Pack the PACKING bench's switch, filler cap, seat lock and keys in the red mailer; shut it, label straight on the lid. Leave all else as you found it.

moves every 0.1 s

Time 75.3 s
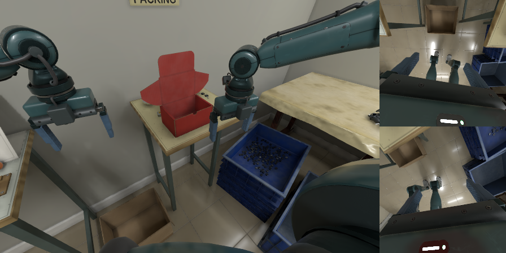C539 R533581341500600499592500538110e594498307 L435570323500600501592500539110e389525264 E477539

hold
E510501
E534503
E563506
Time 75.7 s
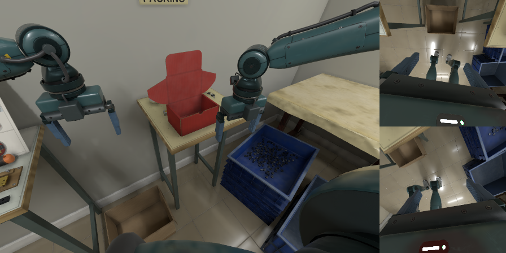C539 R537581339500600499594500534110e597498303 L439569326500600501594500535110e390525269 E479539

E582508
E580508
E556505
hold
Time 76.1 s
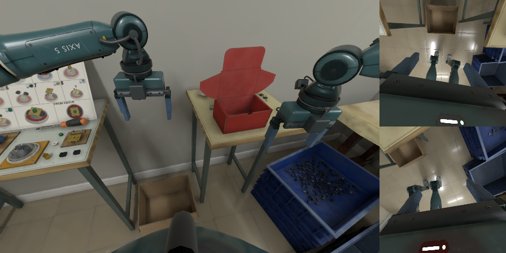C541 R571580321500600499600500501110e615497267 L474569341500600501600500502110e409524303 E499541

hold
hold
hold
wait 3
R500500501
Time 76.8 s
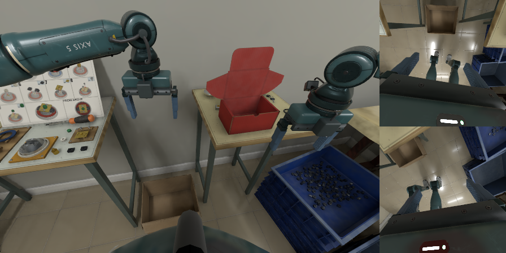C541 R573580319500600499600500499110e616497265 L476569342500600501600500499110e411524306 E500541

R501499503502498501500
R503499506504497501500
R504498509506495501500e504500493
R505497512508493502500e504500491
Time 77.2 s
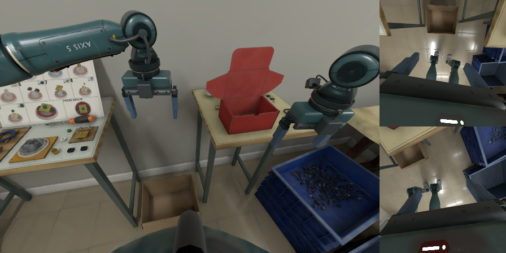C541 R574580323498600506600502505110e617498263 L476569342500600501600500499110e411524306 E500541

R507496515511491502500e507502488
R508494518514489502500e509504486
R509492521516487502500e509505484
R509490523518485501500e510506483
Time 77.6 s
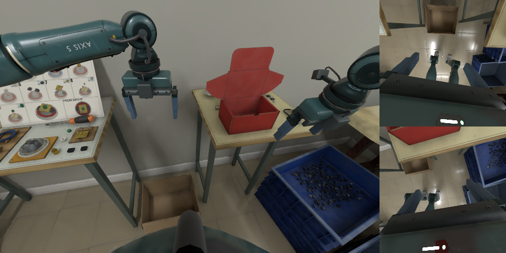C541 R578577331492596526597502523110e620499257 L476569342500600500600500499110e411524306 E500541

R509487524520483500500e511509482
R509483525523481498500e512510480
R509480526526480496500e512513479
R508476527528478494500e512516480
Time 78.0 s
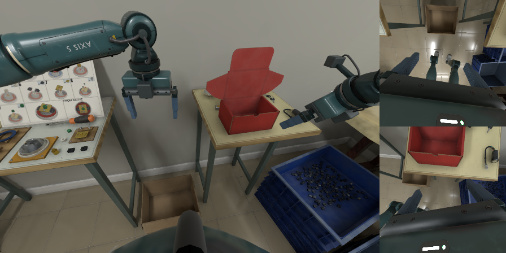C541 R581571340485584551589489545110e625504249 L476569342500600501600500499110e411524306 E500541

R508472526530477492500e512519480
R508466525534477488500e512521480
R507462522537477485500e512524481
R506459519538479482500e511526483
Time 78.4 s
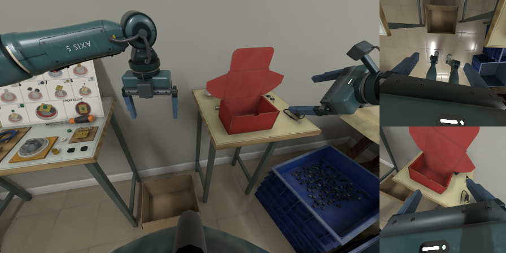C541 R585555352472550582561443556110e630513241 L476569342500600501600500499110e411524306 E500541

R507457516539481479500e509527487
R506457511539484476500
R505458507539486474500
R501461503539488473500
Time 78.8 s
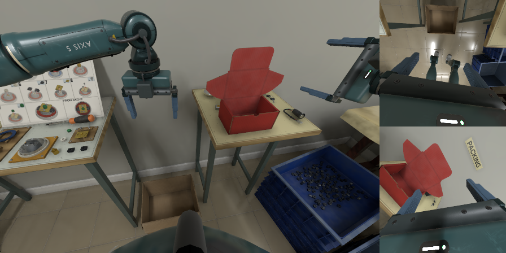C541 R587536356462511592521404520110e634523236 L476569342500600501600500499110e411524306 E500541

R497466499538489472500
R491470496538489470500
R484476492538489469500
R477483489537488468500
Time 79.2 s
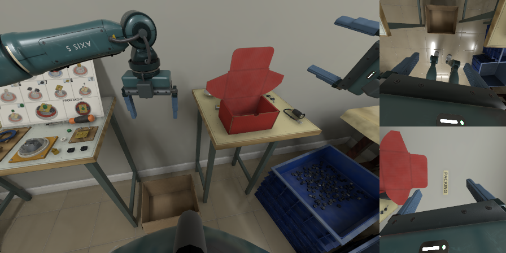C541 R582524354444482581478409464110e635535237 L476569342500600501600500499110e411524306 E500541

R471490486537488467500
R466499484537487467500e499519518 Le500500499
R462506482537486467500e499516521
R458512480539484464500e497512525
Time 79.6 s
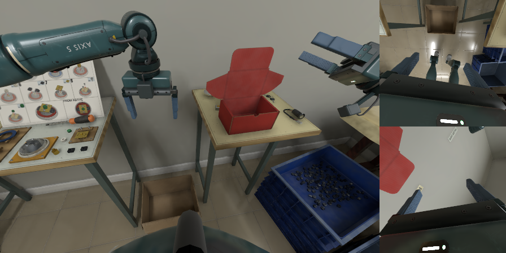C541 R566525347419478555456460419110e635543244 L476569342500600501600500499110e411524306 E500541

R459521480537483465500e496508526
R464527481535482466500e496501525
R468532482534481466500e495499524
R474536484532480466500e494496525
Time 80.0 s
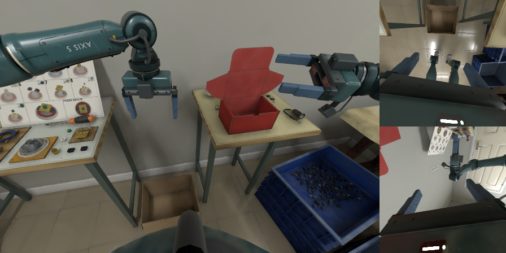C541 R551536339403504524478527406110e633545255 L476569342500600501600500499110e411524306 E500541

R482540487530479467500e493494525
R490540489529478467500e493490523
R499539492526478468500e492486521 Le500500500
R507537496523479468500e492484519
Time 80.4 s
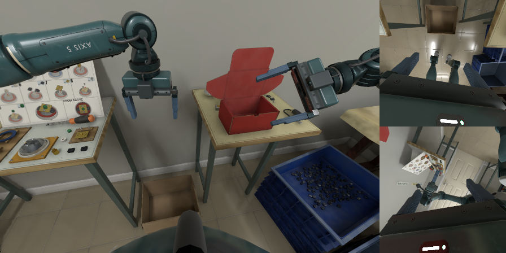C541 R548552335408540504522560423110e630541265 L476569342500600501600500499110e411524306 E500541

R514533500521479468500e491483518
R521528502518480469500e492483515
R526522504515482471500e492483513
R530516506512483472500e492480511
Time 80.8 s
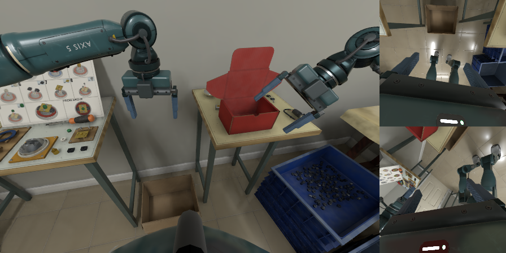C541 R558565336440580496573553458110e627534272 L476569342500600501600500499110e411524306 E500541

R532511507510485473500e492480509
R532506508508487475500e493480506
R531502507506488477500e493483506
R530498506505490479500e494485504
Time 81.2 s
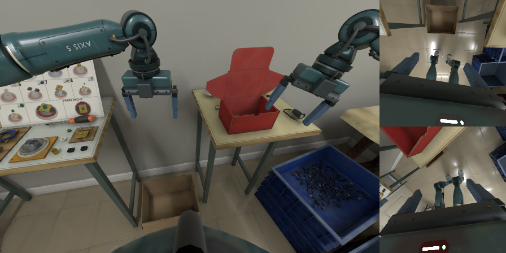C541 R572567339473596497594526479110e624525275 L476569342500600501600500499110e411524306 E500541

R528495505504492482500e495487503
R524493505503494485500e496488501
R520494504502495487500e496490502
R516495503501496489500e497493501
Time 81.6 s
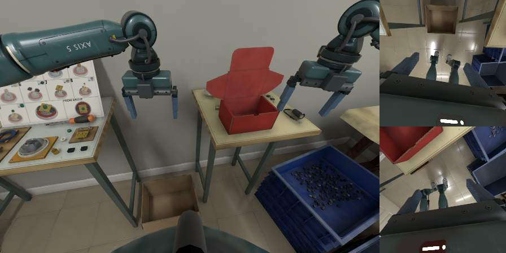C541 R582564341494600500599505489110e622521276 L476569342500600501600500499110e411524306 E500541

R512495502501497493500e498495501
R507497501500499496500e499497500
R502499500500500498500
hold
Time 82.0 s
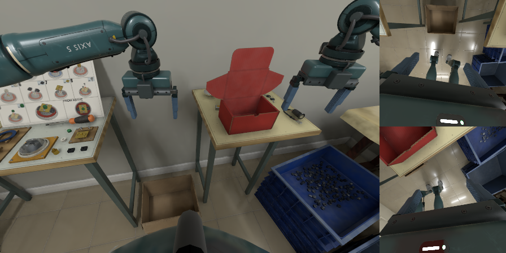C541 R584563341500600500600500490110e621519276 L476569342500600501600500499110e411524306 E500541

hold
R500500500
L499500499
L487498491
L471496482
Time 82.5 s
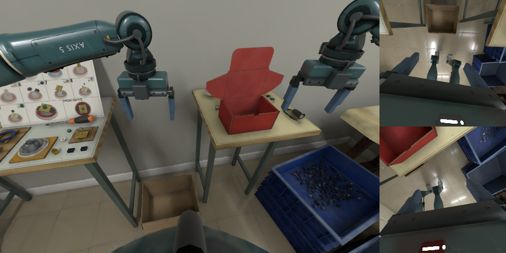C541 R584563341500600500600500490110e621519276 L474569340500600501600500499110e408524304 E500541

L462494476
L461494474
L461495474
L461495475
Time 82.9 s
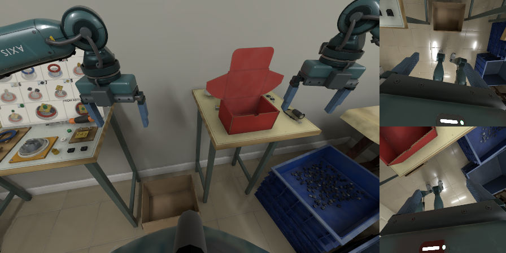C541 R584563341500600500600500490110e621519276 L455566329500600501600500499110e392525294 E500541

L461494474
L461494474
L461495475
L462495476e476503462
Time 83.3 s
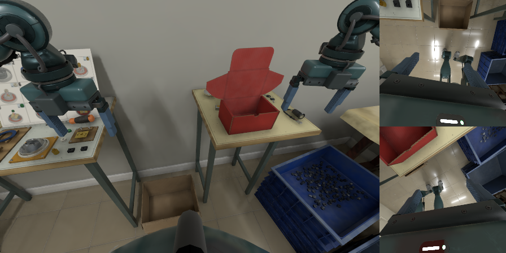C541 R584563341500600500600500490110e621519276 L440564319500600501600500499110e379528279 E500541

L475496483e485502474
L490498493
hold
hold
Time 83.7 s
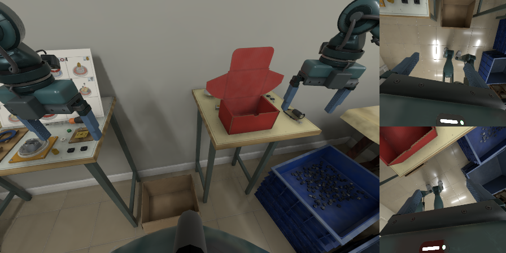C541 R584563341500600500600500490110e621519276 L434563315500600501600500499110e375529272 E500541

L501501500
R500503500e500503500 L500505500e500504500
R500511500e500511500 L500512500e500511500
R500519500e500518500 L500519500e500518500
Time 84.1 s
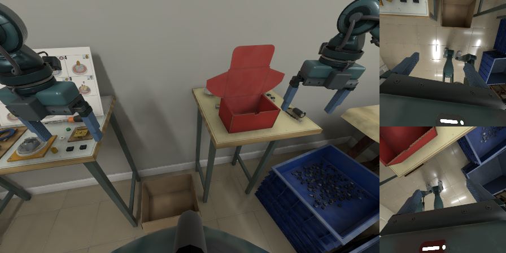C541 R584563341500600500600500490110e621519276 L434564315500600501600500499110e375529272 E500541

R500523500e500521500 L500522500e500521500
R500521500e500521500 L500520500e500521500
R500515500e500517500 L500515500e500517500
hold
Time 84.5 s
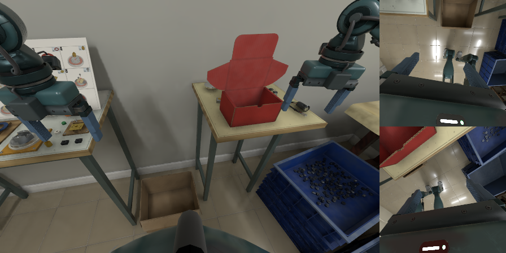C541 R584564341500600500600500490110e621519276 L434564315500600501600500499110e375529272 E500541

hold
hold
hold
hold
hold
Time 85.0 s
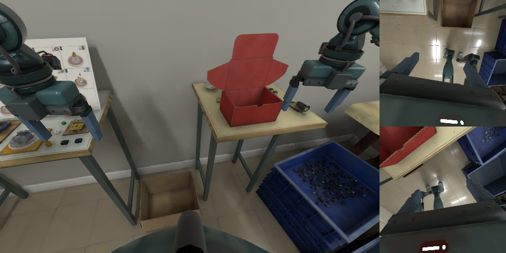C541 R584563341500600500600500490110e621519276 L434563315500600501600500499110e375529272 E500541

B502497500
B506493499
L501500501 B511488498
B516483498
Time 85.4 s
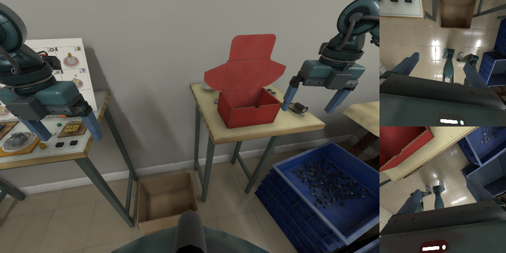C541 R584563341500600500600500490110e621519276 L434563315500600501600500499110e375529272 E500541

B519479498
B522475497
B525471497
B528468497
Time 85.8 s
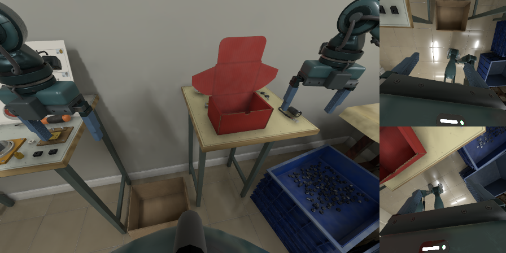C541 R584563341500600500600500490110e619519275 L434563315500600501600500499110e373529271 E500541

B531466496
B532465496
B533463496
B534462496
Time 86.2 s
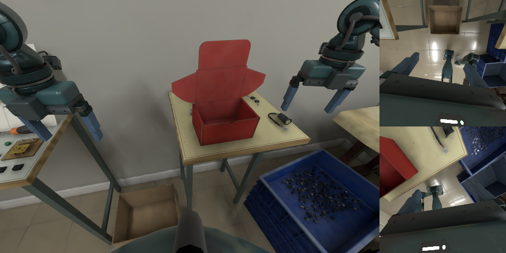C541 R584563341500600500600500490110e619519274 L434563315500600501600500499110e373529270 E500541

B534462495
B533463495
B532464496
B530466497
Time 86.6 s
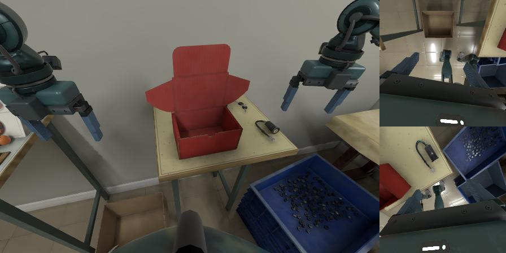C541 R584564341500600500600500490110e619519274 L434563315500600501600500499110e373529270 E500541

B528469497
B526472496
B523475497
B519479498
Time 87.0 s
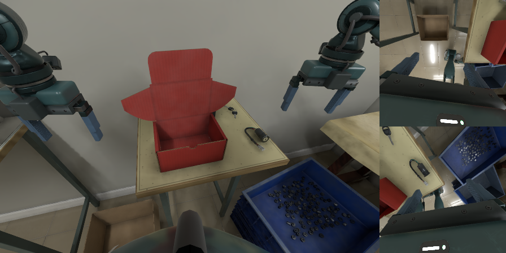C541 R584564341500600500600500490110e621519276 L434563315500600501600500499110e375529272 E500541

B515483498
B511487498
B507492499
hold
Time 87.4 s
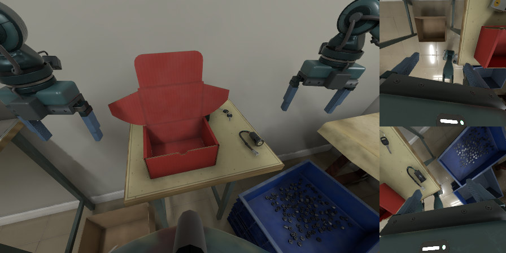C541 R584564341500600500600500490110e621519276 L434563315500600501600500499110e375529272 E500541

hold
hold
hold
hold
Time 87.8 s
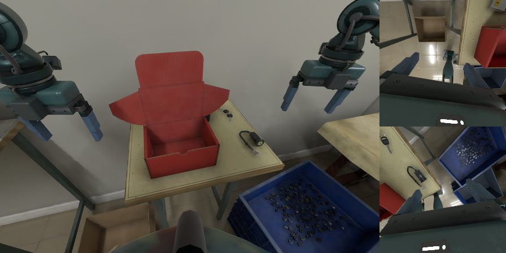C541 R584564341500600500600500490110e621519276 L434563315500600501600500499110e375529272 E500541

R485503516500501500484
R471506532500501500465
R464508540500502500500
R465508540500503500460
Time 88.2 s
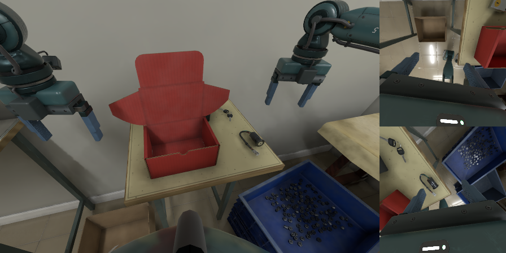C541 R572566354500600499599500488084e612518287 L434563315500600501600500499110e375529272 E500541

R466507539500503500466
R465508539501503500472
R466510539501503500500
R467513539
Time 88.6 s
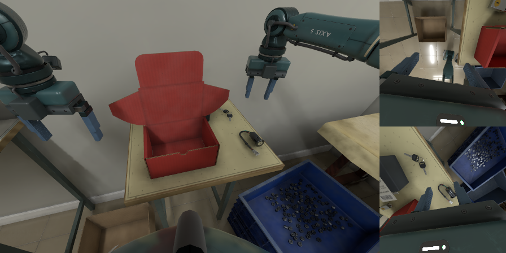C541 R558570371500600499599500484052e594519302 L434563315500600501600500499110e375529272 E500541

R468517538
R470522535
R480529524
R491532513
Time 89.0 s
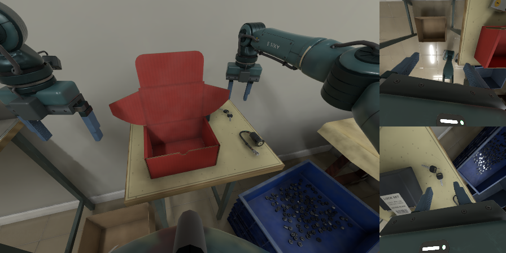C541 R547580383500600499599500484052e572527311 L434563315500600501600500499110e375529272 E500541

R499521505
R500508502
hold
R500500500
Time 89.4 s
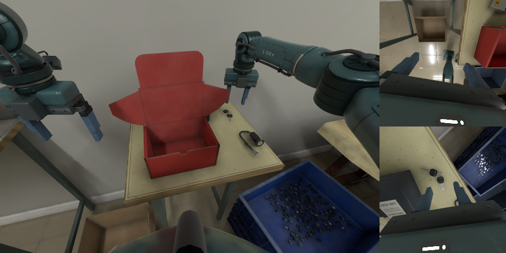C541 R547584384500600500599500484052e570530312 L434563315500600501600500499110e375529272 E500541

R499501500500499500500
R497508500500494500500
R495516499500488500497
R495522499500486500500
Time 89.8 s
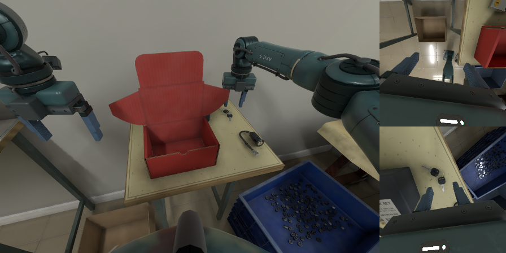C541 R545589383500600500600500495049e570532312 L434563315500600501600500499110e375529272 E500541

R496524500500488500500
R497525500500493500500
R499523500
R500519500
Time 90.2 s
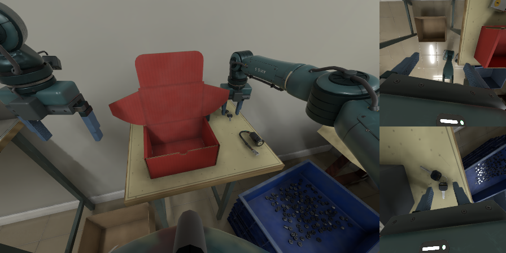C541 R544599383500600500600500504049e570537313 L434563315500600501600500499110e375529272 E500541

R500513500500500500500
R500507500
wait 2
R500503500
R500502500500500500460
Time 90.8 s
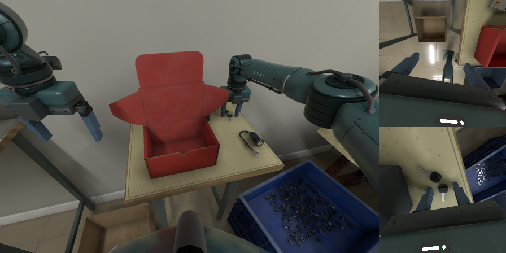C541 R544600384500600500600500504049e570538313 L434563315500600501600500499110e375529272 E500541

R500501500500500500460
R500501500500500500460
R500501501500500500461
hold
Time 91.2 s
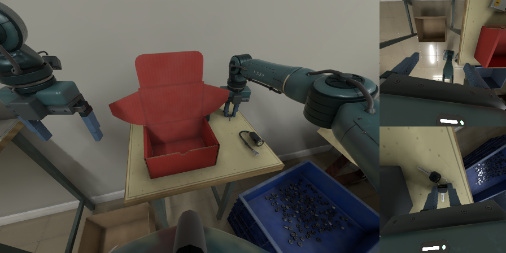C541 R544600384500600500600500504024e570538313 L434563315500600501600500499110e375529272 E500541

R500501500
hold
R500495500
R500488500
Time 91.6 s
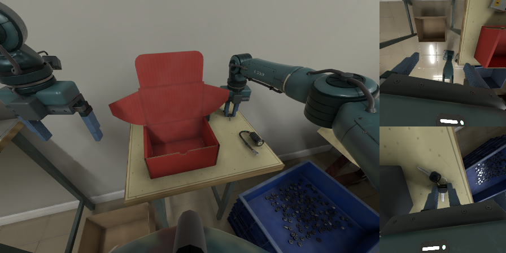C541 R544599383500600500600500504023e570538313 L434563315500600501600500499110e375529272 E500541

R500479500
R500475500
R500470500
R500469500
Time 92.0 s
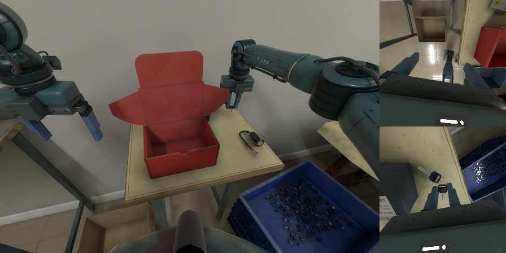C541 R544588383500600500600500504023e570533313 L434563315500600501600500499110e375529272 E500541

R500480500
hold
R500500500
hold
R501499498e504495498
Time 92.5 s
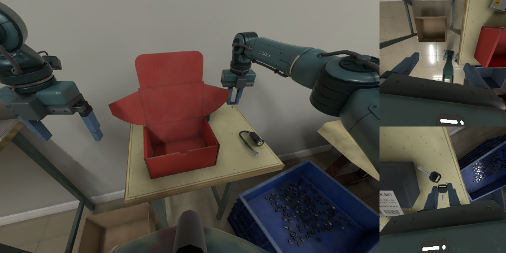C541 R544585383500600500600500504023e569531312 L434563315500600501600500499110e375529272 E500541

R509494487
R517488474
R522485465
R523484459
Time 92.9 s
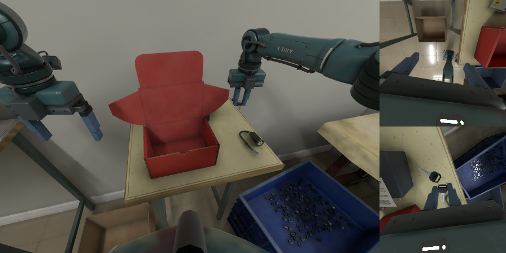C541 R549581376500600500600500504023e585524307 L434563315500600501600500499110e375529272 E500541

R519484453499501500500
R511487449499502500500
R499489449e532488474
R485491451e520488481
